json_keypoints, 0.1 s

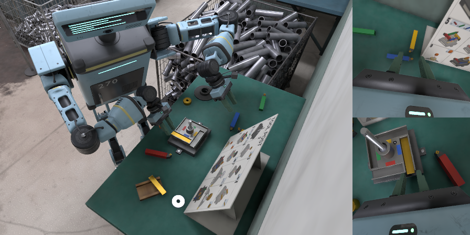R 398 115 60, 50 25 -83, 45 -89 0, 28. L 476 393 148, 55 33 -77, 52 -86 1, 42. Base. Camera 1042 -206 1003, -56 31 -76, 49 87 -1
{"right": {"points": [337.5, 84.5, 159.3, 386.9, 135.9, 59.8, 408.3, 93.1, 59.8]}, "left": {"points": [410.1, 354.5, 240.8, 491.9, 367.0, 148.6, 459.9, 420.0, 148.2]}, "base": [0.0, 0.0, 0.000]}

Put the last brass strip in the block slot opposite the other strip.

{"right": {"points": [340.1, 75.3, 180.8, 389.8, 126.9, 81.6, 411.6, 84.3, 81.9]}, "left": {"points": [417.6, 326.5, 239.9, 493.6, 338.3, 144.0, 467.4, 384.3, 143.5]}, "base": [-0.2, 0.0, 0.000]}
